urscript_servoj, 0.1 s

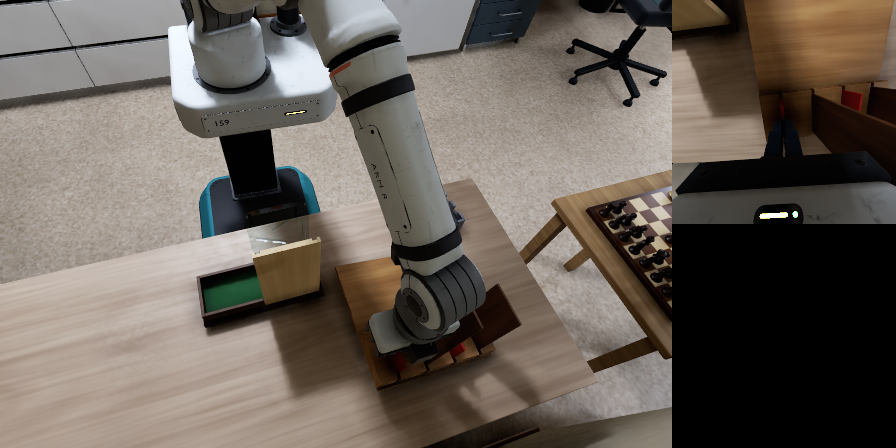R joints -15 54 76 -2 51 14, 688 165 103, -2 -3 -100, -4 100 -3, 4. Torso joints 515. Base. Camera 818 1 709, -51 18 -84, 26 97 5
servoj([-0.2672, 0.9490, 1.3235, -0.0356, 0.8925, 0.2493])
rq_move(247)
set_torso([0.515])
set_base([0.000, 0.000, 0.0000])

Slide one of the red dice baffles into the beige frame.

servoj([-0.2413, 0.9561, 1.3414, 0.0284, 0.8573, 0.1812])
rq_move(246)
